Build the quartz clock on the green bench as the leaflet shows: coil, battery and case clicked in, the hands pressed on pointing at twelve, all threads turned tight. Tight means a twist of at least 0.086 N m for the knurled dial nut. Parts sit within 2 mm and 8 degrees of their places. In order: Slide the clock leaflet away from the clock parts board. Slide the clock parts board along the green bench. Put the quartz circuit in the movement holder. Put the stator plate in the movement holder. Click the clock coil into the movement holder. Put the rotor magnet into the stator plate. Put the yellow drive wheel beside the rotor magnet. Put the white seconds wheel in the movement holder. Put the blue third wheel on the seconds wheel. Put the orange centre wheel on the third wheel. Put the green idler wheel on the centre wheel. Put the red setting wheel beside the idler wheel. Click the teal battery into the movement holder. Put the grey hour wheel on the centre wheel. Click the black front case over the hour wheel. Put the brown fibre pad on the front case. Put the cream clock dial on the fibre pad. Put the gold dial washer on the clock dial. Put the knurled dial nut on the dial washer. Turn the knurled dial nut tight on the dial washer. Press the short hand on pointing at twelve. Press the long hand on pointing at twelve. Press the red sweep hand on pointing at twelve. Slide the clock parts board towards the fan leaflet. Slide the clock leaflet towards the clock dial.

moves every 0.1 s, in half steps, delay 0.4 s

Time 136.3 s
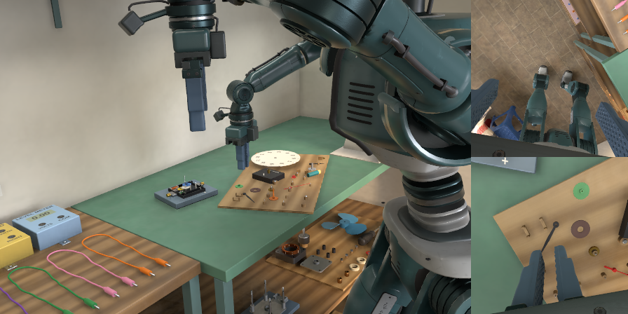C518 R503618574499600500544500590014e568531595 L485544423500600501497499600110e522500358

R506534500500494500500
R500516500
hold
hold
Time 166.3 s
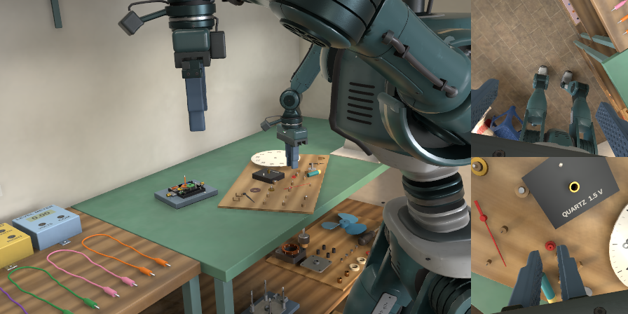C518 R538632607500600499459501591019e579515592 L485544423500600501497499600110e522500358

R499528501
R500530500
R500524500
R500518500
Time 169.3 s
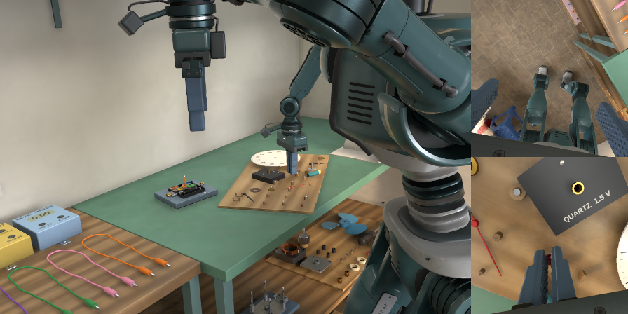C518 R538637607499600499459501591006e576518593 L485544423500600501497499600110e522500358

R400476473500490500500
R387496470500490500500
R387500470500490500500
R387500470500490500500
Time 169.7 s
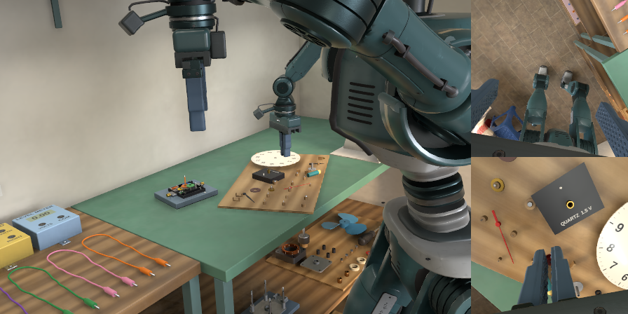C518 R531620605499600499454500589006e581510590 L486544423500600501497499600110e522500358

R388502468500492500500
R385502468499492501500
R387500470500490503500
R390500470501490501500
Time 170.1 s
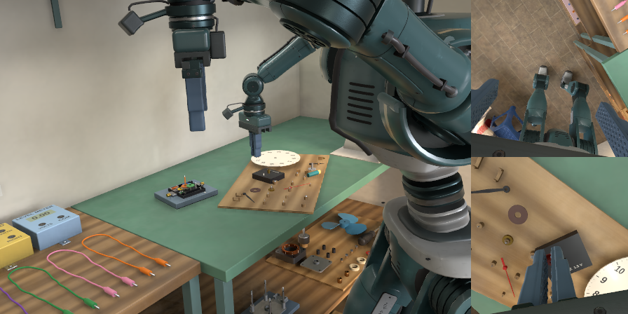C518 R510618599500600499448501586006e572521594 L485544423500600501497499600110e522500358

R391504471501490501500
R401516472501492501500e412566463
R421530477501492501500
R453542487501494501500
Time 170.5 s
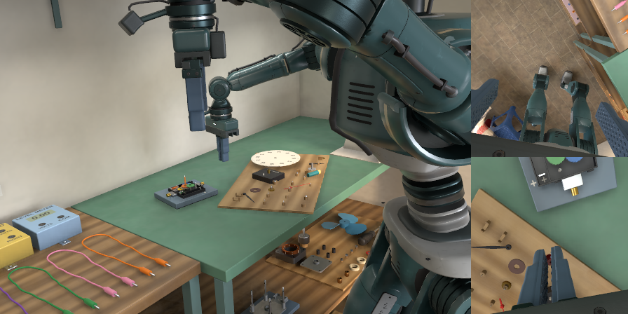C518 R483618592499600498442501581006e558542595 L485544423500600501497499600110e522500358

R481552497
R497546503
R501532501
hold
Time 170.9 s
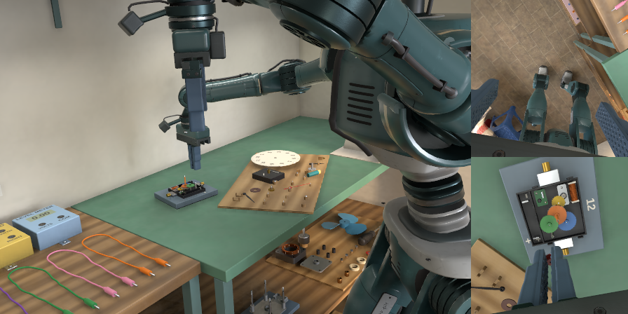C518 R463623586500600498437501577006e540558587 L485544423500600501497499600110e522500358

R500504500
hold
hold
hold
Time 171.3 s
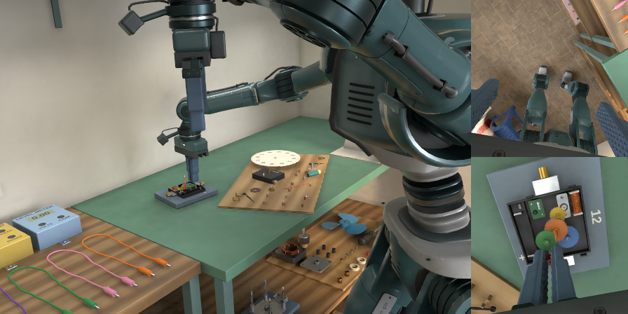C518 R462631586499600498437501577006e537562585 L485544423500600501497499600110e522500358

R500500500500498500500
R500502500
hold
R500504500
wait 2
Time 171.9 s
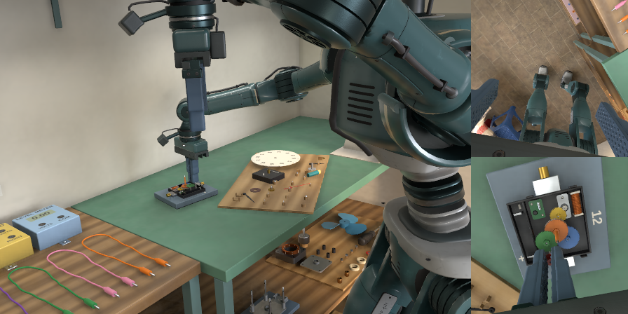C518 R462631586499600499436501577006e537562584 L485544423500600501497499600110e522500358

hold
R501500499
R501502499
R500502500
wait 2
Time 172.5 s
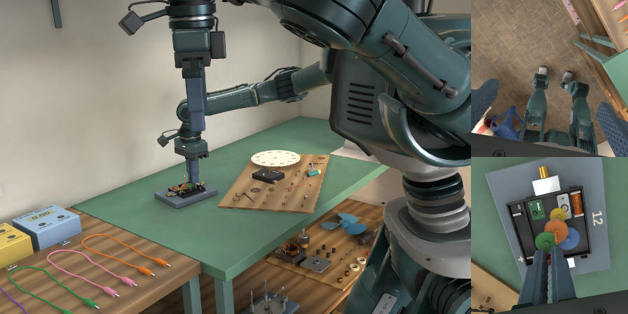C518 R462632586499600499436501577006e537563584 L485544423500600501497499600110e522500358

hold
R499500499
R499502499
hold
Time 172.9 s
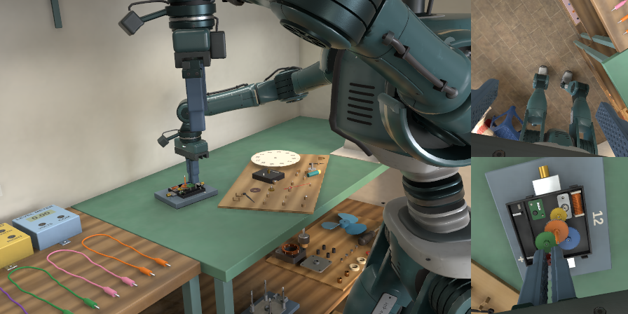C518 R462632586499600499436500577006e537563584 L485544423500600501497499600110e522500358

R500504500
R500504500
R500504500
R500504500
hold
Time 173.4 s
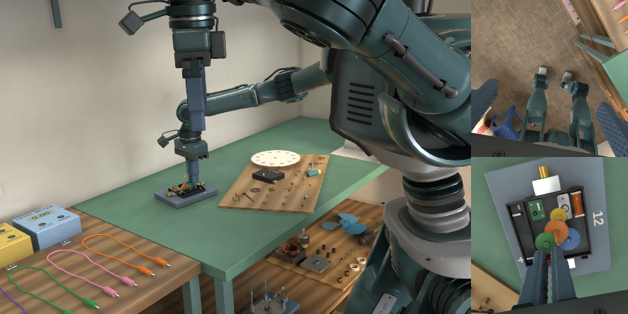C518 R462632586499600499436500577006e536563584 L485544423500600501497499600110e522500358

hold
hold
R500500500500500500510
R500500500500500500505
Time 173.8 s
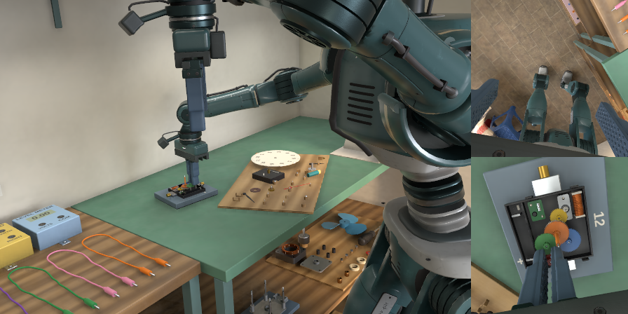C518 R462633586499600499436501577006e536563584 L485544423500600501497499600110e522500358

hold
hold
hold
hold
hold
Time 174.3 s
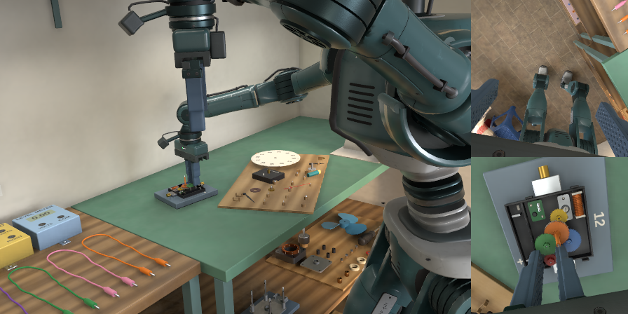C518 R462633586499600499436501577016e536563584 L485544423500600501497499600110e522500358

hold
R500484500
R500464500500502500540
R507444501500508500540
R520436505499518499540
R554450515499532499538
R590472523500546500500
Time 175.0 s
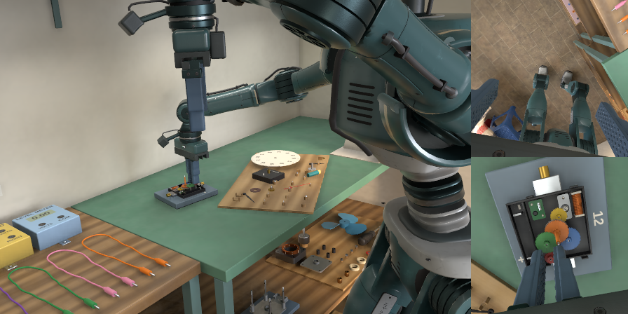C518 R462632586499600499436501577011e537563584 L485544423500600501497499600110e522500358

R613488527500554500500
R620496528499558499500
R623500528499558499500
R625502530499558499500
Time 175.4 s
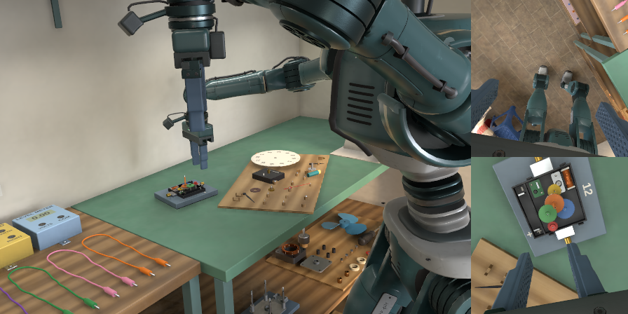C518 R468620587499600498447501585040e543556589 L485544423500600501497499600110e522500358

R625500530499558499500e565392489
R625500530499558499500e559406480
R625500530499558499500
R625500530499558499500
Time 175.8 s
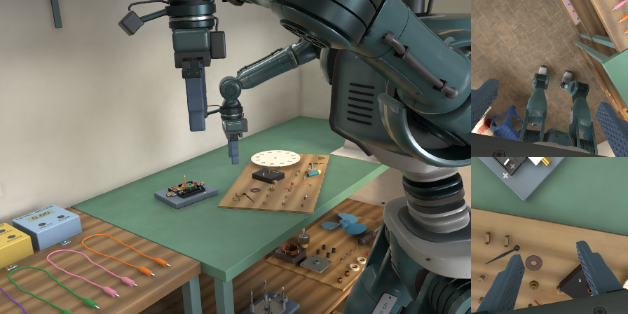C518 R493619593499600499486501599060e563535595 L485544423500600501497499600110e522500358

R622500530500558500500
R620502531500556500500
R613508527499552499500
R597516524499548499500
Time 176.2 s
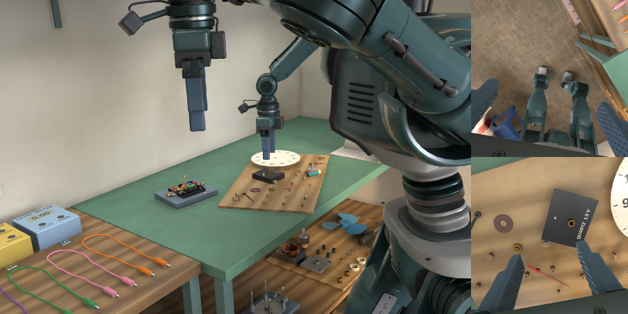C518 R523619601500600499535501594060e575513592 L485544423500600501497499600110e522500358

R569534517501540499500
R540548509501532499500
R519544503499520499500
R506532503499510499500
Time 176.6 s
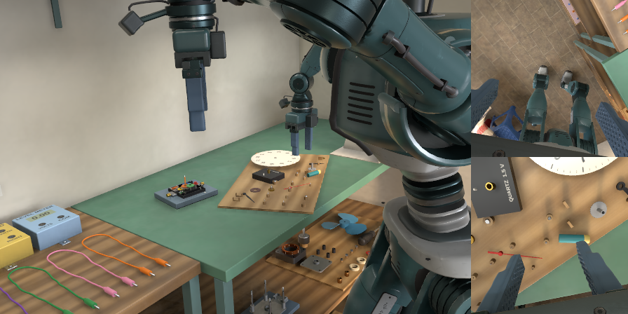C518 R549620607499600498570502571060e584503586 L485544423500600501497499600110e522500358

R500516500501504499500
hold
hold
R500500500
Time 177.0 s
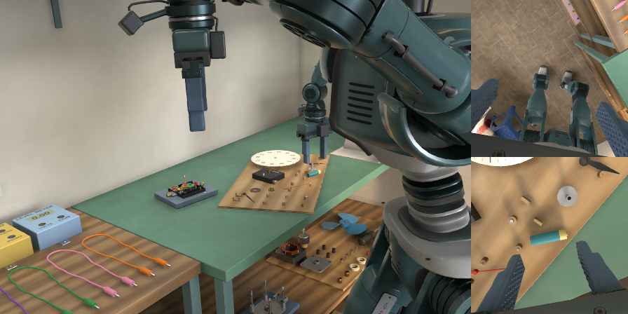C518 R556629609499600498584502555060e584506588 L485544423500600501497499600110e522500358

R500502500
R500514500
R499526501
R497530500499498501500
R500526500
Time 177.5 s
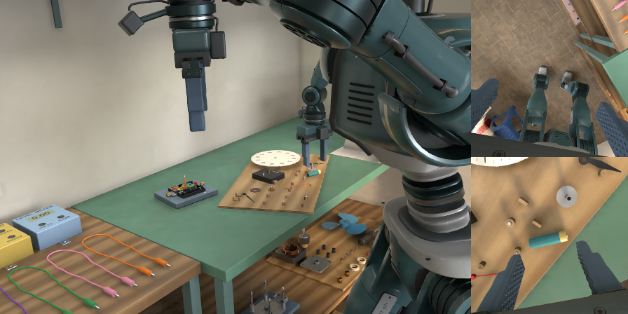C518 R556630609500600499584501554060e582508588 L485544423500600501497499600110e522500358

R500518500
R500514500
R500510500
hold
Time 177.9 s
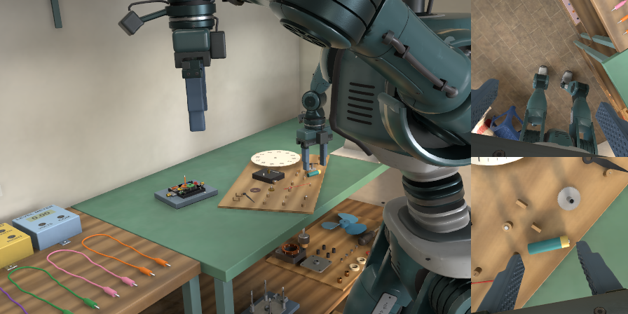C518 R556635609499600499584501554060e581511590 L485544423500600501497499600110e522500358

hold
R500500500500500500460
R500500500500500500460
R500500500500500500460
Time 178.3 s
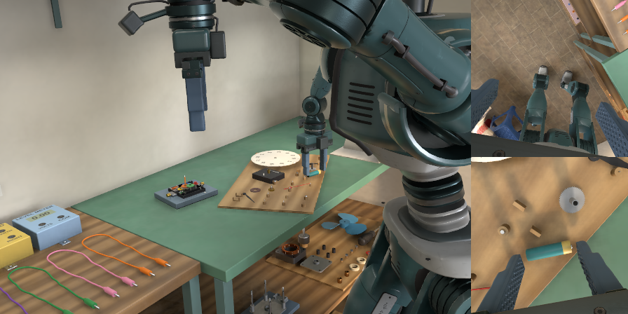C518 R556638609499600498584502555060e580514591 L485544423500600501497499600110e522500358

R500500500500500500460
R500500500500500500490
R500500500500500500490
R500500500500500500490
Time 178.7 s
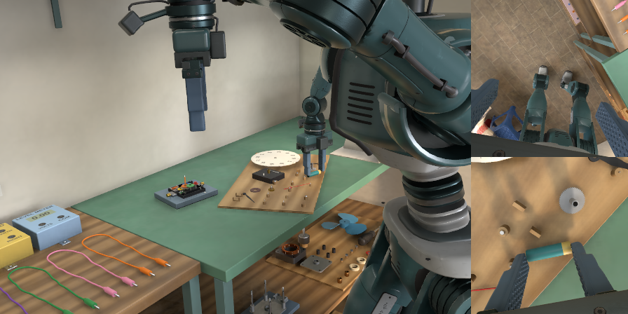C518 R556638609499600498584502555049e580514591 L485544423500600501497499600110e522500358

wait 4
R500484500
R500464500
R499444499
R490430496500498500500
R467422489500496500500
R441426479
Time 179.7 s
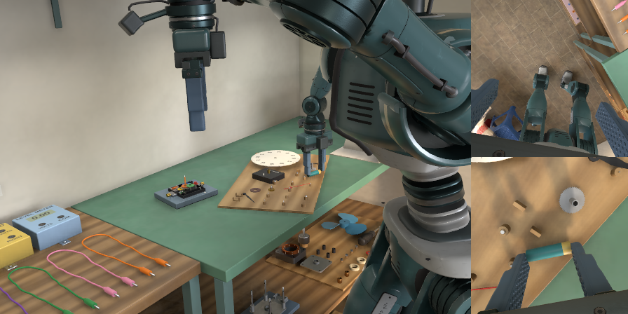C518 R556637609499600498584502555048e580513591 L485544423500600501497499600110e522500358

R414454470499498499500
R392484464499496499500
R381500462500496500500
R381502462
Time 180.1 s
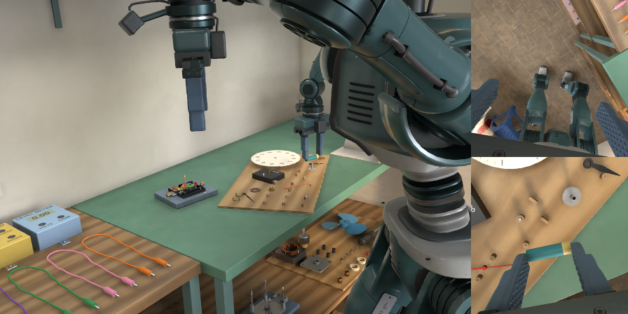C518 R554625608499600499583501555048e585503586 L485544423500600501497499600110e522500358

R382500460499496501500
R381500459
R379500460501496501500
R379502460501496501500
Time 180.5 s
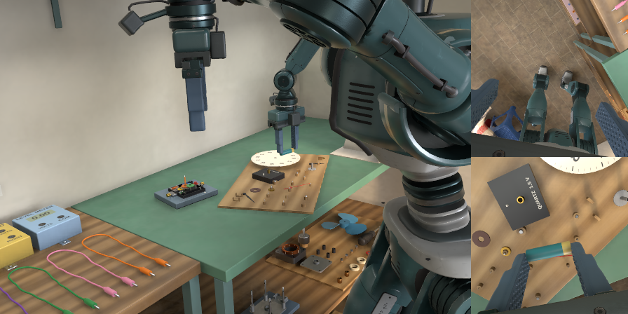C518 R531616600500600499581501558048e576503587 L485544423500600501497499600110e522500358

R385500463
R391500465499498501500
R389500464500496500500
R386504461e404640453
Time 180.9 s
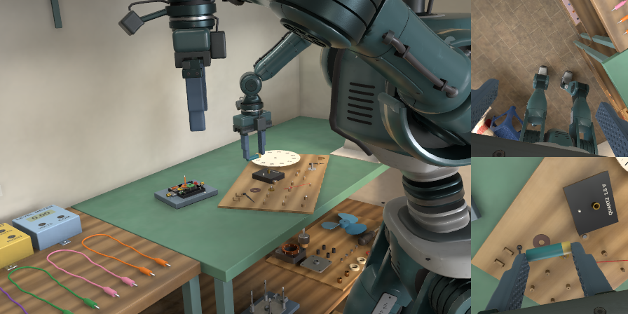C518 R505616591500600498580501560048e567518593 L485544423500600501497499600110e522500358

R395516461501496501500
R411534467
R447552481501496501500
R480560492
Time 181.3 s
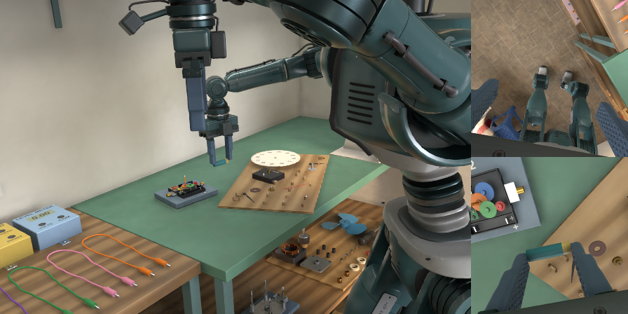C518 R481616584500600498579501562048e555553593 L486544423500600501497499600110e522500358

R497552500
R501538501
R501520501
hold
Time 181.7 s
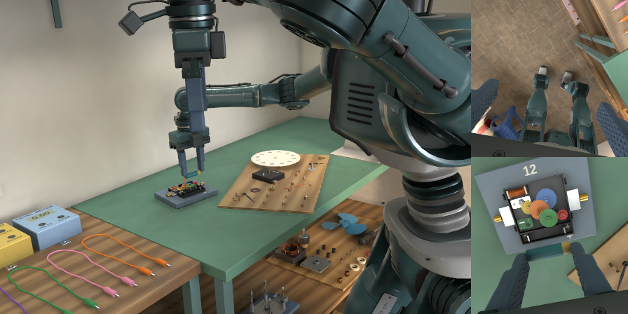C518 R463623577501600498578501563048e537568582 L485544423500600501497499600110e522500358

hold
R500500500
R500502500
R500502500501500501500
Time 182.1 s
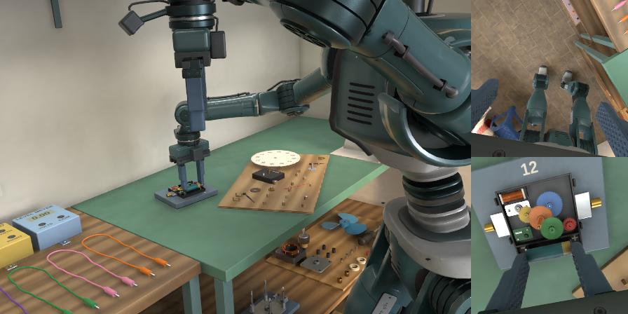C518 R462632577500600498577501564048e537571581 L485544423500600501497499600110e522500358

R500502500
R500502500
hold
R499502499
R500504500
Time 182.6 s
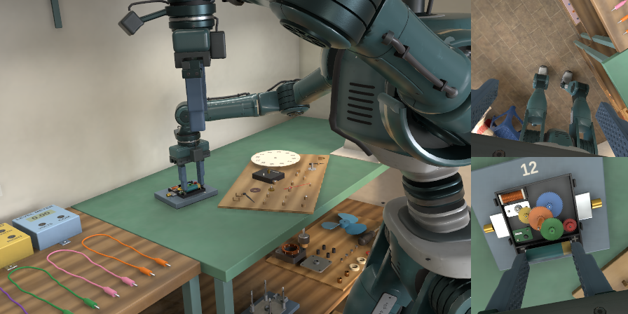C518 R462632577500600499577501564048e538571581 L485544423500600501497499600110e522500358

hold
R500504500
R500506500
R500508500
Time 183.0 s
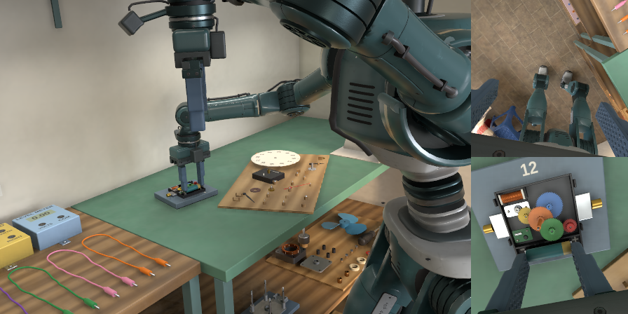C518 R462632577499600499577501564048e538571581 L485544423500600501497499600110e522500358

hold
R501506501
hold
hold
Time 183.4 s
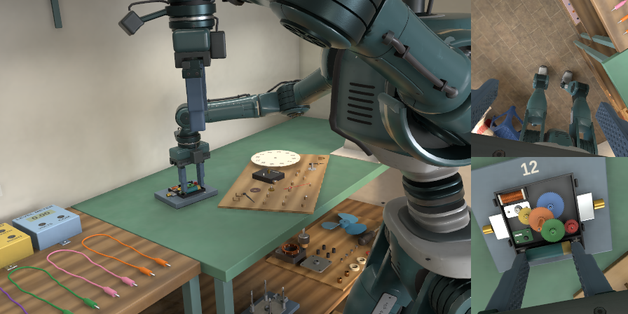C518 R462633577499600499577501564048e538572580 L485544423500600501497499600110e522500358

R500508503
R500512503501502499500
R500514503
R501512501
R501512501500500500500
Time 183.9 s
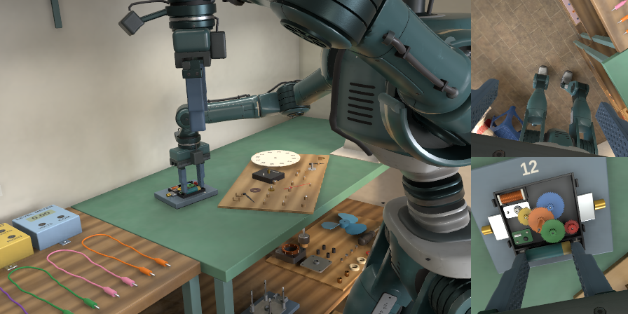C518 R462634577499600499577501564048e538572580 L485544423500600501497499600110e522500358

R501514501
R501516501
hold
R501512501
R501510501
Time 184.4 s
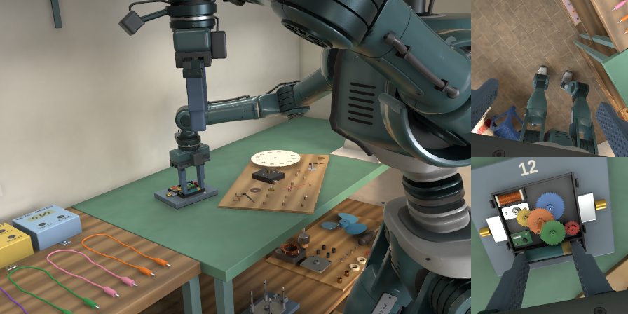C518 R462635577499600499578501563048e537572580 L486544423500600501497499600110e522500358

R501508501
R501506501
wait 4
R501504501
hold
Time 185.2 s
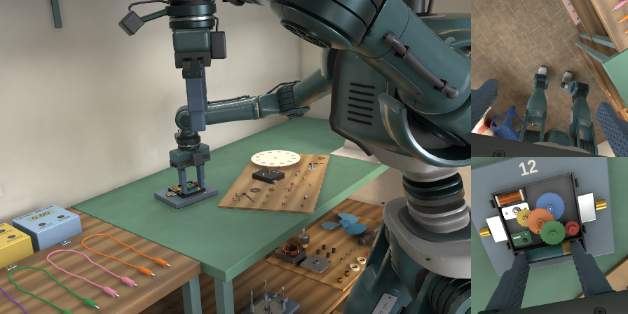C518 R462635577499600499578501563048e537572580 L485544423500600501497499600110e522500358

R501502501
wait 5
R501504501500500500511
hold
hold
hold
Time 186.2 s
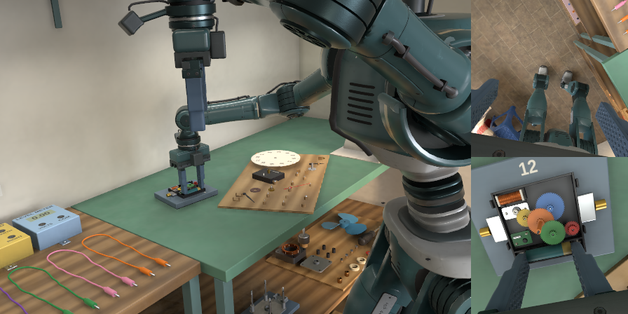C518 R462635577499600499578501563048e537572580 L485544423500600501497499600110e522500358

hold
hold
hold
R499484501
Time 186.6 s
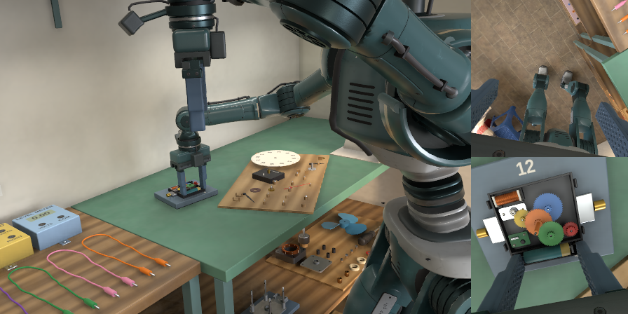C518 R463636577500600499578501563059e537572580 L485544423500600501497499600110e522500358

R499464501500500500460
R501442501500502500460
R510434504500508500460
R542442522500518500500
R577462540499526499500
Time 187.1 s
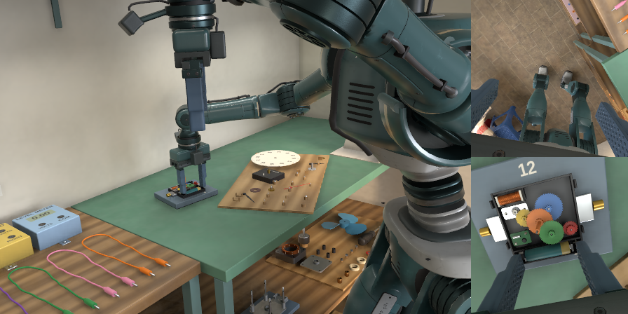C518 R462633578499600499578501563059e538572580 L485544423500600501497499600110e522500358

R601482552499532499500
R609494556500534500500e596374552
R606498553500534500500
R604498549499532499500
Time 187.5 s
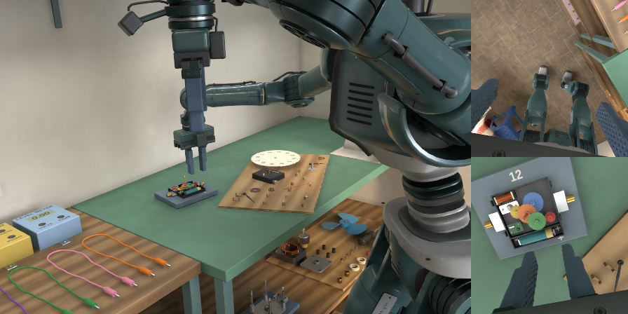C518 R469620581499600499583501556025e542566585 L485544423500600501497499600110e522500358

R607500552499532499500
R610498557500536500500e529382480
R613498560500536500500
R612500559497534500500
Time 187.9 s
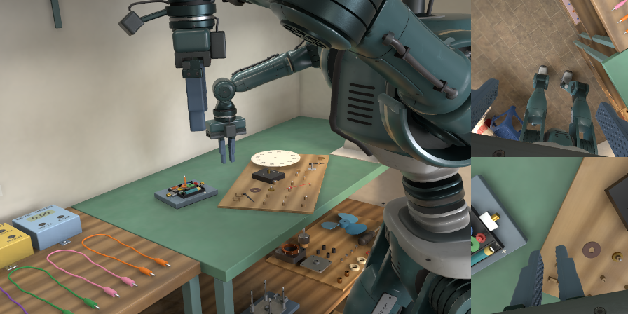C518 R491619592500600500594501533016e560541595 L485544423500600501497499600110e522500358

R614502559499534499500
R613500557501534499500
R613500557501536499500
R613502557499536499500
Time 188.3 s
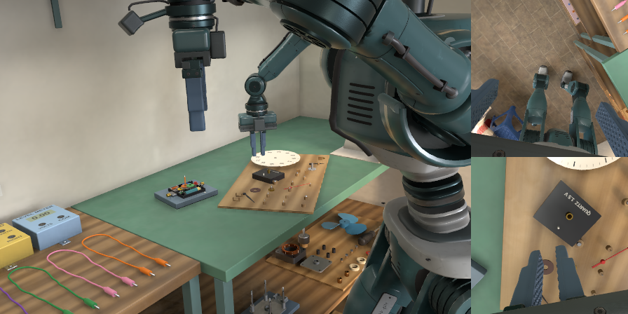C518 R515619604500600499600501508016e567513592 L485544423500600501497499600110e522500358

R603514553499532499500
R588528546500528500500
R561544528501524499500
R533554517501520499500
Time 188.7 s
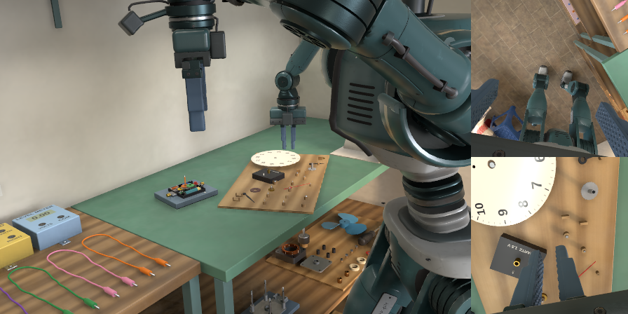C518 R540619617499600499598500481016e575505588 L485544423500600501497499600110e522500358

R513550506499514499500
R504536501500508500500
R501518499
R500506500501500499500
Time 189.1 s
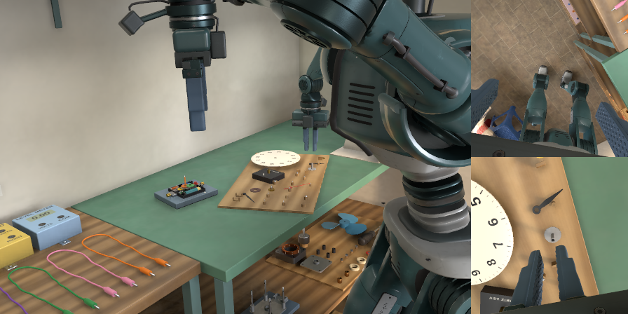C518 R555625625499600499593501463016e581509589 L486544423500600501497499600110e522500358

hold
hold
R499514499
R499528499
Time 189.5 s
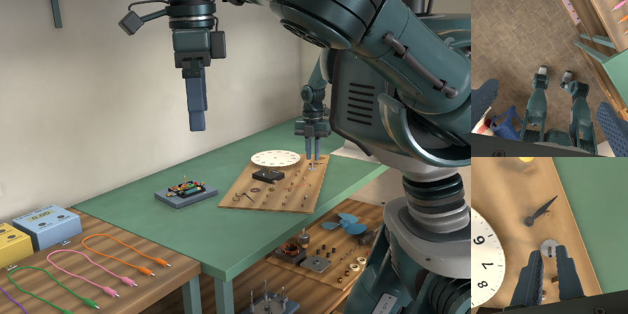C518 R557633626499600499590500456016e579515592 L485544423500600501497499600110e522500358

R499528499
R500522500
R501512501
R500506500
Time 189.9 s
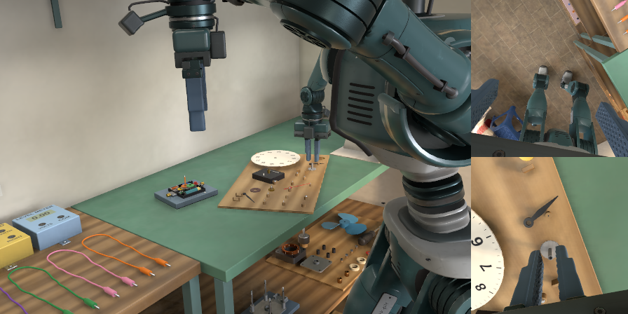C518 R557635626500600499590500456016e578516592 L485544423500600501497499600110e522500358

hold
hold
R500500500500500500495
hold
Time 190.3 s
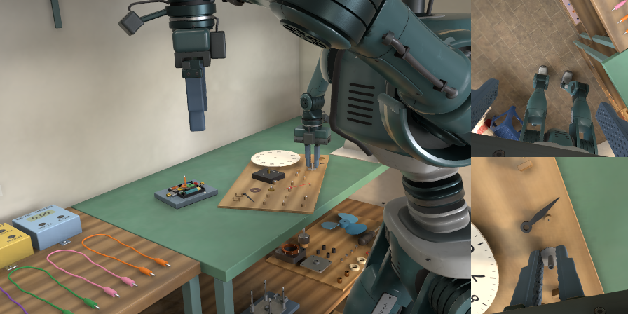C518 R557639626500600499590500456016e577519593 L485544423500600501497499600110e522500358

hold
R500500500500500500497
hold
R500500500500500500497
hold
